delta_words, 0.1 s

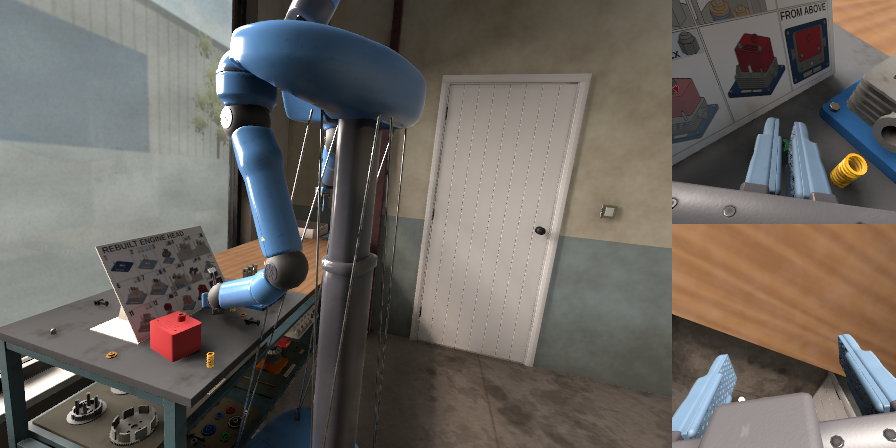R -61 221 1816, -1 100 6, -31 -7 95, 94. L -388 492 1051, -38 47 80, 90 0 43, 11. Base. Camera 527, 1 17 99, 100 -8 0

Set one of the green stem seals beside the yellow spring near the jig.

R right 0 L left 1 away 3 tipaway 0 close 11 B500500500
